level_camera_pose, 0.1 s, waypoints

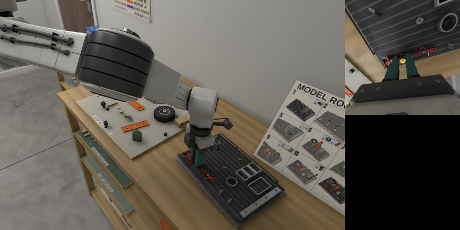R 99 594 550, 0 100 0, 42 0 -91, 22. Base. Camera 649, 2 60 80, 100 -3 0
R525649388500600500542500409022 B500500500

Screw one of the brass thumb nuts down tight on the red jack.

R525649388500600500583500444000 B500501500
